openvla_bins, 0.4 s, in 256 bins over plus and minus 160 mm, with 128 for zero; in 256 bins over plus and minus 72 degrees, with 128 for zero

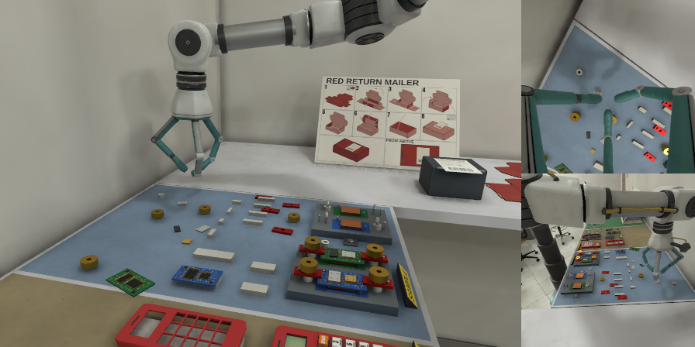R -151 17 774, -5 93 35, 99 11 -13, 24, tips 0 -18 168, 16 9 168, -16 9 168. Base. Camera 298, 2 -95 -30

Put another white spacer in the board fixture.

90 128 138 125 176 148 34 128 128 128 128 128 128 128 128 128 128 128 128
